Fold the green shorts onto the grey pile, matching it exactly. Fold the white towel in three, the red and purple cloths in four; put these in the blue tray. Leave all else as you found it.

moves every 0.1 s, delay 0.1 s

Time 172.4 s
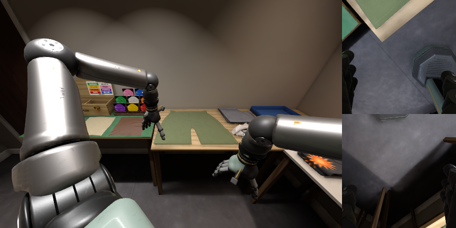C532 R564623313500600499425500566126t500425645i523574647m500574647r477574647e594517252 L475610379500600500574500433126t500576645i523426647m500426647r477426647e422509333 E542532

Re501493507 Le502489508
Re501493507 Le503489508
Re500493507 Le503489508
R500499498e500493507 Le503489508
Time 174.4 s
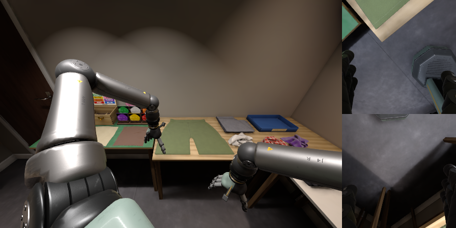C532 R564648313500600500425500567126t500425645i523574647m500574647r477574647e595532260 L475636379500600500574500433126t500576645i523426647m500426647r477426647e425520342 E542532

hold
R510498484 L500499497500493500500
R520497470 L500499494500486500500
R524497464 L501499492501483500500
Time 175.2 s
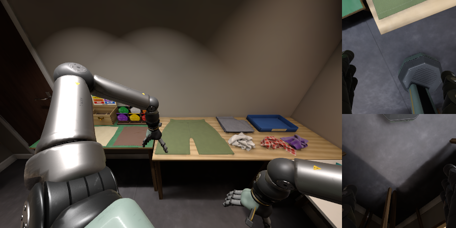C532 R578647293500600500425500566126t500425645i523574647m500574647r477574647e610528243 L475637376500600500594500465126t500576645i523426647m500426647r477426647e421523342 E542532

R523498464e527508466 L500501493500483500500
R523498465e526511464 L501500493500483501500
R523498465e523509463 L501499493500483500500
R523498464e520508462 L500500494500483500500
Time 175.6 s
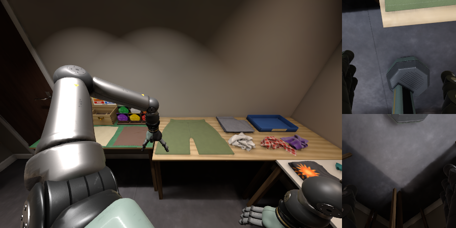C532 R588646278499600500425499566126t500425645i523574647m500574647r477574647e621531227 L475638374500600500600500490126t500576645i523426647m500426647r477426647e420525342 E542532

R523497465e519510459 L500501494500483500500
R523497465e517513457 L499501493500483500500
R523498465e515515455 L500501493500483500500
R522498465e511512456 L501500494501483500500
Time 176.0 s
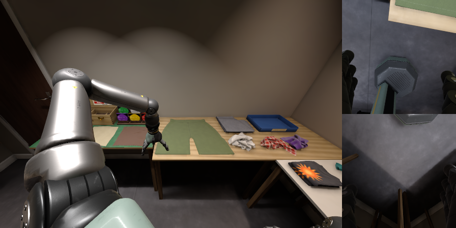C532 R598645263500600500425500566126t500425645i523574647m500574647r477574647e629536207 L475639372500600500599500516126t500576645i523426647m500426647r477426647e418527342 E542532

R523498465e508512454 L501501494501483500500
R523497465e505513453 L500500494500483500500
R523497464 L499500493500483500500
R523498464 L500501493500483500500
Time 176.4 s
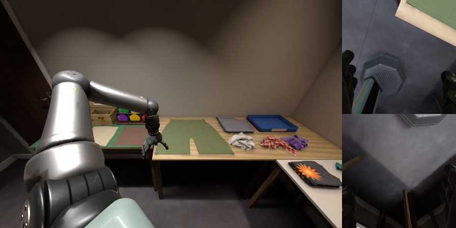C532 R608644248500600500425500566126t500425645i523574647m500574647r477574647e631541186 L475639370500600501591500541126t500576645i523426647m500426647r477426647e417529342 E542532

R523498465 L500501494500483500500
R523497466 L500501494500483500500
R522498466 L500501494500483500500
R523498465 L500501494500483500500
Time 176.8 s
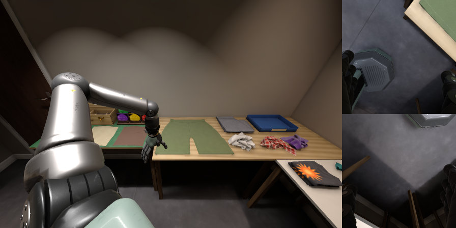C532 R619644234500600501425500566126t500425645i523574647m500574647r477574647e628545166 L476640367500600500577500563126t500576645i523426647m500426647r477426647e416530342 E542532

R521498468 L500501495500484500500
R513498480 L499500496500490501500
hold
hold
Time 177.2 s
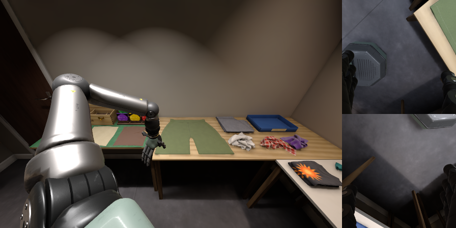C532 R625643225500600501425499566126t500425645i523574647m500574647r477574647e625549156 L476640366499600500567500574126t500576645i523426647m500426647r477426647e416531343 E542532

hold
hold
hold
R499499498 L499498498
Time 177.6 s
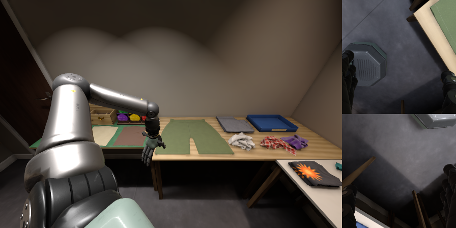C532 R625643225500600500425500566126t500425645i523574647m500574647r477574647e625549156 L476640366499600500567500574126t500576645i523426647m500426647r477426647e416531343 E542532

R499498498 L499498498
hold
hold
hold
B501500501
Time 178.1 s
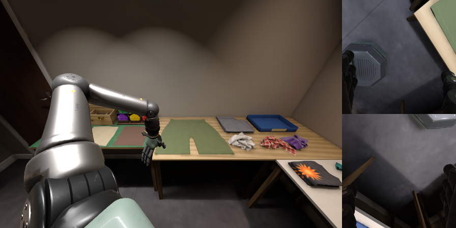C532 R625643225500600500425500566126t500425645i523574647m500574647r477574647e625549156 L475640366499600500567500574126t500576645i523426647m500426647r477426647e416531343 E542532

B505498504
B511496508
B517495513
B523493517
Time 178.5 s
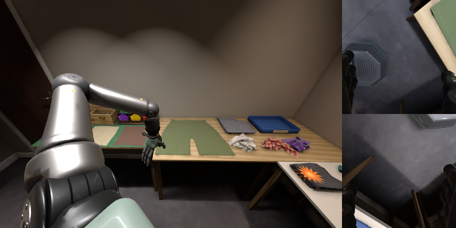C531 R625643226500600500425500567126t500425645i523574647m500574647r477574647e626549157 L476640366499600500567500574126t500576645i523426647m500426647r477426647e417531344 E542532

B529491521
B535490525
B540489529
B544487533
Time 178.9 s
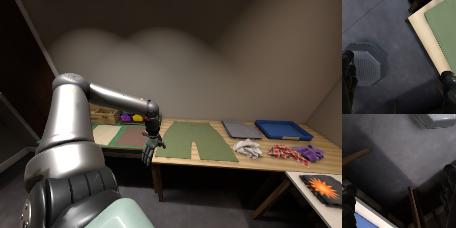C532 R625643225500600500425500567126t500425645i523574647m500574647r477574647e625549157 L476640366499600500567500574126t500576645i523426647m500426647r477426647e417531343 E542532

B548486536
B552485538
B556484541
B558484543
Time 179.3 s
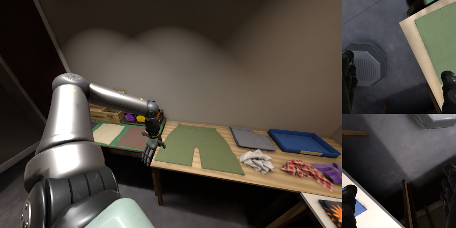C532 R625643225500600500425500567126t500425645i523574647m500574647r477574647e625549157 L476640366499600500567500574126t500576645i523426647m500426647r477426647e416531343 E542532

B560483545
B562483546
B563483547
B563483547
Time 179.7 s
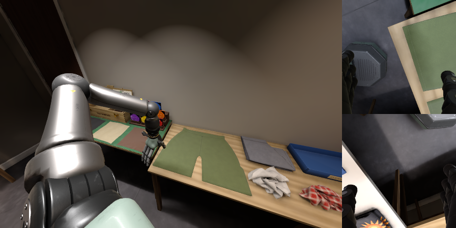C532 R624643225500600500425500567126t500425645i523574647m500574647r477574647e625549156 L475640366499600500567500574126t500576645i523426647m500426647r477426647e416531343 E542532

B563482547
B562482546
B561483545
B558484543
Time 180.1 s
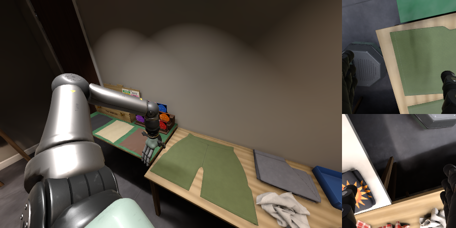C532 R624643225500600500425500566126t500425645i523574647m500574647r477574647e624549156 L475640366499600500567500574126t500576645i523426647m500426647r477426647e415531343 E542532

B556484541
B552485539
B549486537
B545487533
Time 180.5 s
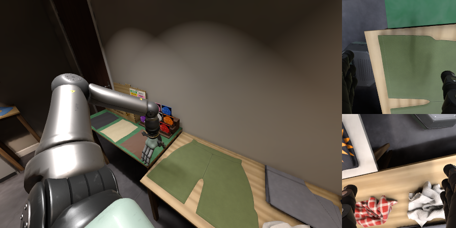C532 R624643225500600500425500566126t500425645i523574647m500574647r477574647e624549156 L475640366499600500567500574126t500576645i523426647m500426647r477426647e415531342 E542532

B540488529
B535490526
B530492522
B524493518
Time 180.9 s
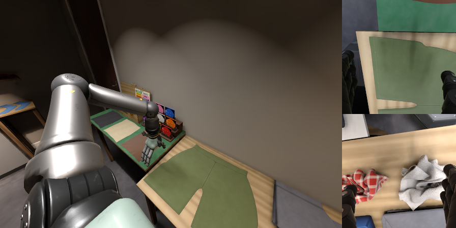C532 R624643225500600500425500566126t500425645i523574647m500574647r477574647e624549155 L475640366499600500567500574126t500576645i523426647m500426647r477426647e415531342 E542532

B518494514
B512496510
R499499498 B506498505
hold
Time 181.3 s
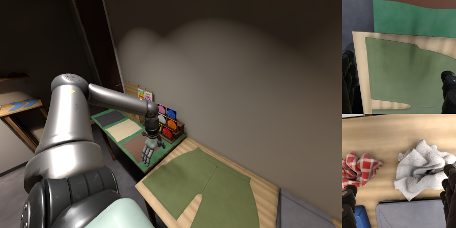C532 R624643225500600500425500566126t500425645i523574647m500574647r477574647e624549155 L475640366499600500567500574126t500576645i523426647m500426647r477426647e415531342 E542532

hold
hold
hold
hold
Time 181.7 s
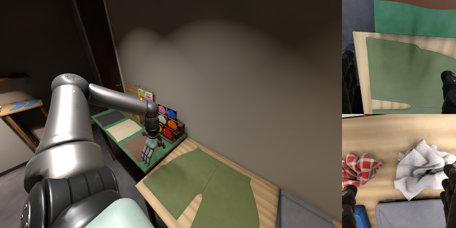C532 R625643225500600500425500567126t500425645i523574647m500574647r477574647e625549156 L476640366499600500567500574126t500576645i523426647m500426647r477426647e416531343 E542532

hold
hold
hold
E497502
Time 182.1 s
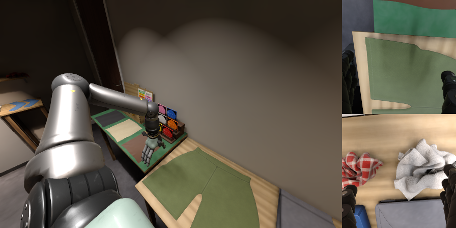C532 R625643225500600500425500567126t500425645i523574647m500574647r477574647e625549156 L475640366499600500567500574126t500576645i523426647m500426647r477426647e416531343 E542532

E480511
E450527
E416546
E389562
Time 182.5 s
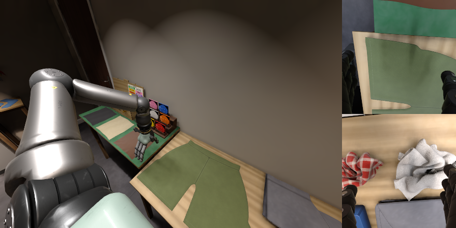C537 R623641247500600500415500553126t500425645i523574647m500574647r477574647e635547179 L453638361499600500553500585126t500576645i523426647m500426647r477426647e398529328 E532537

E375570
E377568
E396558
E429540
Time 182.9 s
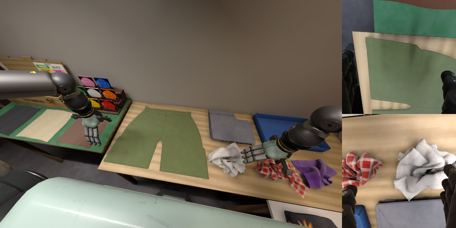C554 R598635310500600500400500504126t500425645i523574647m500574647r477574647e642541257 L393633324499600500504500600126t500576645i523426647m500426647r477426647e362523268 E503554

hold
hold
hold
hold
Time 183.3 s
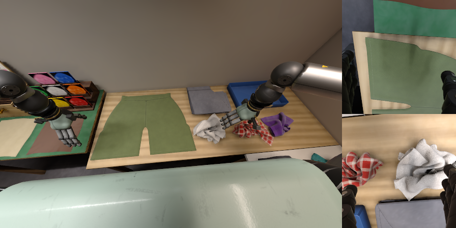C558 R587634324500600500400500491126t500425645i523574647m500574647r477574647e638540277 L382631311499600500491500600126t500576645i523426647m500426647r477426647e359522251 E495558

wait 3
B501501504
B503503513
B507505527
B510507540
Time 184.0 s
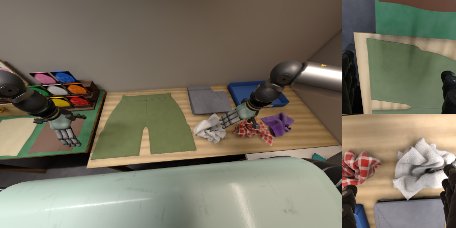C558 R587634324500600500400500491126t500425645i523574647m500574647r477574647e636540280 L382631311499600500491500600126t500576645i523426647m500426647r477426647e357522250 E495558

B513510551
B515512560
B517514568
B517515574
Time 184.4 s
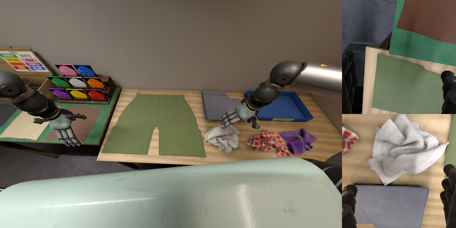C558 R587634324500600500400500491126t500425645i523574647m500574647r477574647e635540282 L382631311499600500491500600126t500576645i523426647m500426647r477426647e357522248 E495558

B518515576
B518515575
B517515571
B516514568
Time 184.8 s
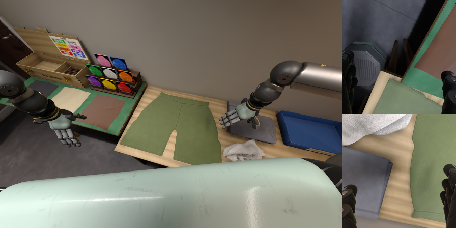C558 R587634324500600500400500491126t500425645i523574647m500574647r477574647e635540281 L382631311499600500491500600126t500576645i523426647m500426647r477426647e357522248 E495558

B514512560
B512509551
B509507539
B506505526
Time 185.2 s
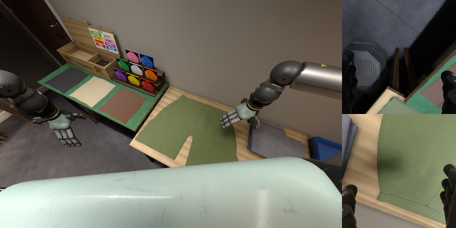C558 R587634324500600500400500491126t500425645i523574647m500574647r477574647e638540279 L383632310500600500491500600126t500576645i523426647m500426647r477426647e359522249 E495558

B503503513
hold
hold
hold
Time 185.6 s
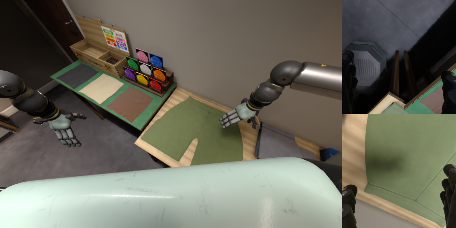C558 R587634324500600500400500491126t500425645i523574647m500574647r477574647e638540277 L382631311499600500491500600126t500576645i523426647m500426647r477426647e359522251 E495558

hold
hold
hold
hold
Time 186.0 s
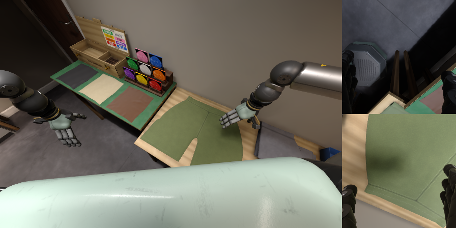C558 R587634324500600500400500491126t500425645i523574647m500574647r477574647e638540277 L382631311499600500491500600126t500576645i523426647m500426647r477426647e359522251 E495558

hold
hold
hold
L499500498500498500500
L498500497500496499500
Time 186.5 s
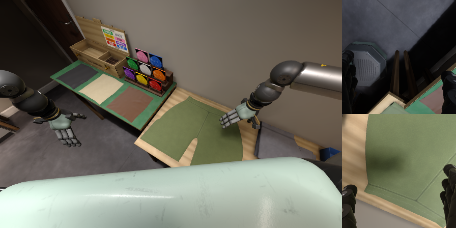C558 R587634324500600500400500491126t500425645i523574647m500574647r477574647e638540277 L382631311499600500490500600126t500576645i523426647m500426647r477426647e359522251 E495558

L497500496501495499500
L497501494501494499500e498502493
L497501493501493498500e498502492
L497501493501492498500e497505490
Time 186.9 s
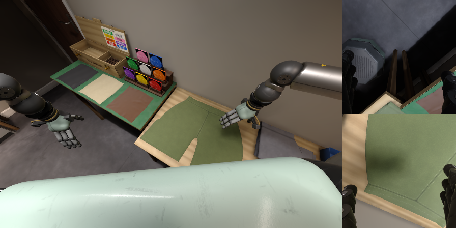C558 R587634324500600500400500491126t500425645i523574647m500574647r477574647e638540277 L381632309502600501481500598126t500576645i523426647m500426647r477426647e357524247 E495558

L497503493501490498500e496508489
L498504492501488497500e496508487
L500505492501488496500
L503507491500487495500
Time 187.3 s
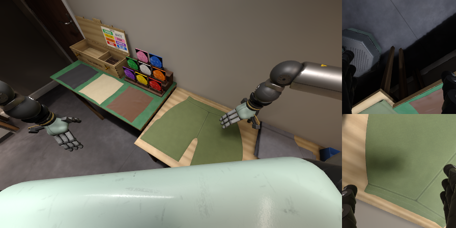C558 R587634324500600500400500491126t500425645i523574647m500574647r477574647e638540277 L380634306506600503465499594126t500576645i523426647m500426647r477426647e356528241 E495558

L505508491500486495500
L508509493500486494500
L512510494500486493500
L516511495500486492500e497520489
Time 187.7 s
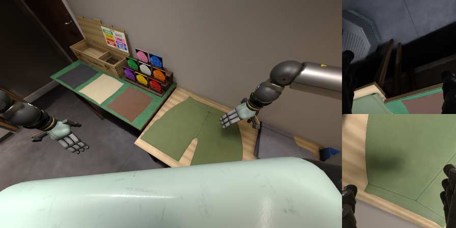C558 R587634324500600500400500491126t500425645i523574647m500574647r477574647e638540277 L384638304514599505446504584126t500576645i523426647m500426647r477426647e354536236 E495558

L521512497499487491500e497527492
L525512499499487491500e498530494
L529512501498488491500
L534511505498489490500
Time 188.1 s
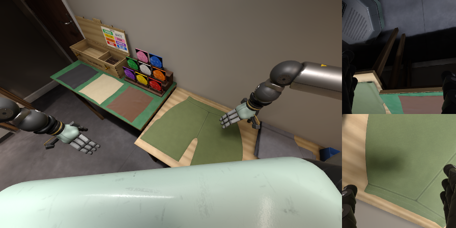C558 R587634324500600500400500491126t500425645i523574647m500574647r477574647e638540277 L395644304526596507432513572126t500576645i523426647m500426647r477426647e353549233 E495558

L537510505498490490500e502532507
L541508507497491490500e503528511
L546505510497492490500e504528515
L549504510496493490500e506529520
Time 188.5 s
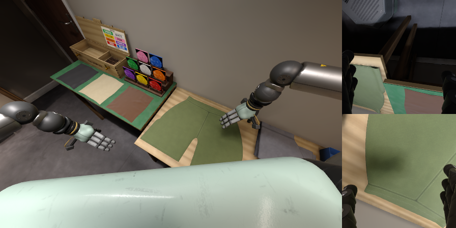C558 R587634324500600500400500490126t500425645i523574647m500574647r477574647e638540277 L412648307540591508426527561126t500576645i523426647m500426647r477426647e354562237 E495558

L550501510496495491500e507526523
L550499510496497492500e509523528
L550497509495498493500e510519532
L549494508495499495500e512516535
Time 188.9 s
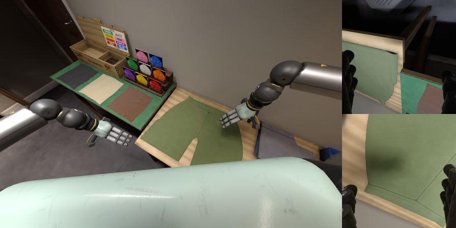C558 R587634324500600500400500491126t500425645i523574647m500574647r477574647e638540277 L435648312550586504426540554126t500576645i523426647m500426647r477426647e358572249 E495558

L547492506496501496500e513512536
L546492504496502498500e514507539
L542492503495502500500e515502540
L538491502496502501500e516496540
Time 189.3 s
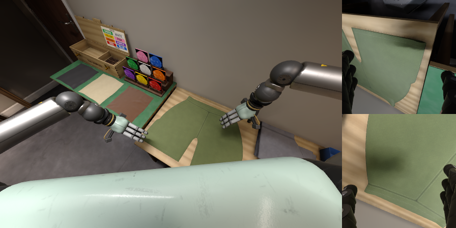C558 R587634324500600500400500491126t500425645i523574647m500574647r477574647e638540277 L455645314553585497429546552126t500576645i523426647m500426647r477426647e364575266 E495558

L533492500497502503500e517492539
L528492498497503504500e518489538
L523493498497503506500e519485537
L517494498498502507500e519482534
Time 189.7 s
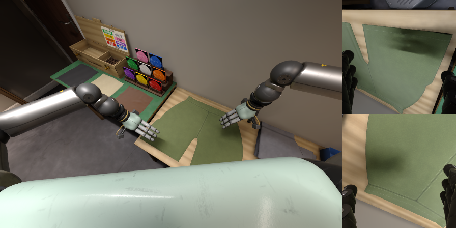C558 R587634324500600500400500491126t500425645i523574647m500574647r477574647e638540277 L467642314547588491428545553126t500576645i523426647m500426647r477426647e371570282 E495558

L513495499499502508500e519479532
L508496499500501509500e519476529
L504496500500501510500e521474528
L500497501501500511500e518474523
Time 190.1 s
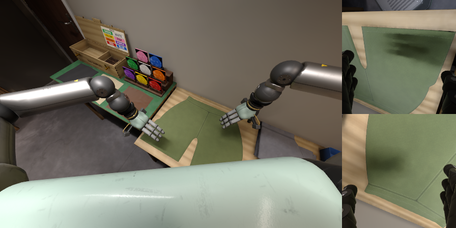C558 R587634324500600500400500491126t500425645i523574647m500574647r477574647e638540277 L471640314535593489423535554126t500576645i523426647m500426647r477426647e379560295 E495558

L496498502502500510500e518474520
L494497503502499510500e517473517
L492496503502499510500e517474516
L490497504503499510500e516475513
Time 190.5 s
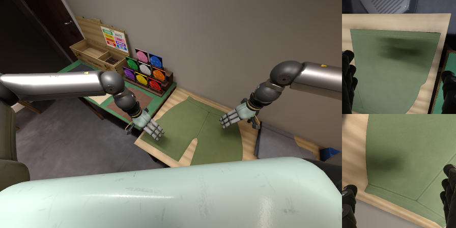C558 R587634324500600500400500491126t500425645i523574647m500574647r477574647e637540277 L469639316520598492418521554126t500576645i523426647m500426647r477426647e387548302 E495558

L489497505503499509500e514477510
L489496505503498508500e515479508
L489496505503498508500e512481507
L490496504502498507500e512484506
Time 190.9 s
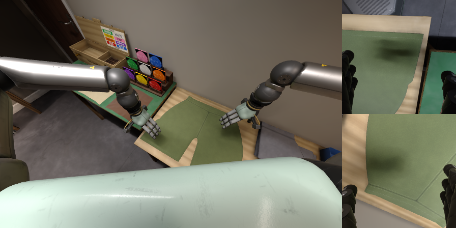C558 R587634324500600500400500491126t500425645i523574647m500574647r477574647e637540277 L464638318508600497415508552126t500576645i523426647m500426647r477426647e392539306 E495558

L490497504502498505500e508486503
L492497503502499504500e506488502
L494497502502499503500e506492502
L496498501501499502500
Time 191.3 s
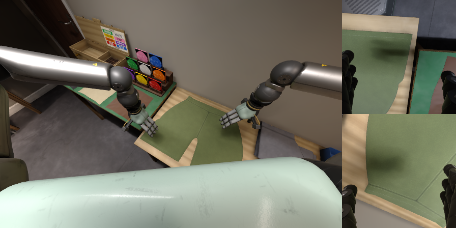C558 R587634324500600500400500491126t500425645i523574647m500574647r477574647e637540277 L461637320501600500414501550126t500576645i523426647m500426647r477426647e395534307 E495558

L497499500
hold
hold
hold
hold
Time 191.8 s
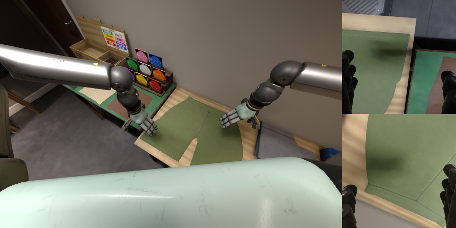C558 R587634324500600500400500491126t500425645i523574647m500574647r477574647e637540277 L460637321500600500413501550126t500576645i523426647m500426647r477426647e395533307 E495558

hold
L499500499
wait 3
R493502508500502500500t500503500i500497500m500497500r500497500 L499502499t500497500i500503500m500503500r500503500
R486504518500505500500t500506500i500494500m500494500r500494500 L499504499t500493500i500507500m500507500r500507500
R483505523500505500500t500509500i500491500m500491500r500491500 L498505500t500490500i500510500m500510500r500510500
